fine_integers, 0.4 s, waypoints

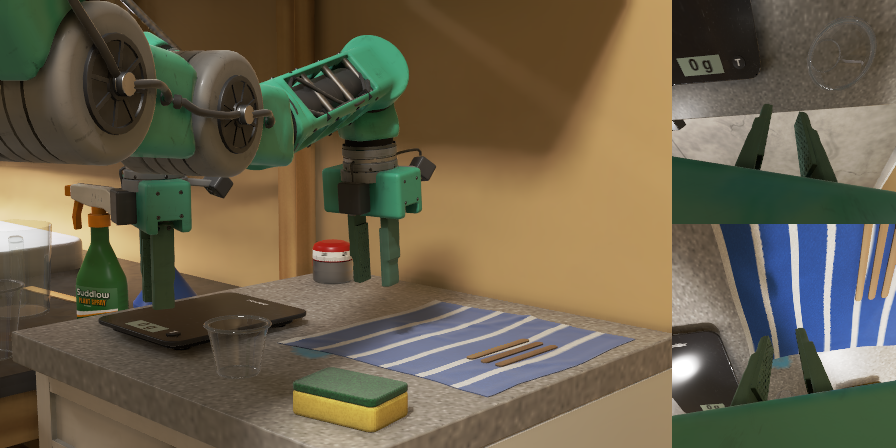R 645 -150 73, 8 -1 -100, -11 -99 1, 30. L 422 -7 73, 0 0 -100, -54 -84 0, 30. Base. Camera -376 -739 324, 84 53 -15, 53 -85 0
64461,-15049,7268,31245,-1683,1310,3021,42231,-700,7257,30143,-8829,29,3015,0,0,0

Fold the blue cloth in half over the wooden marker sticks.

64524,-15027,7325,31264,-1682,1338,3021,42301,-690,7303,30161,-8833,22,3015,7418,-9523,1501
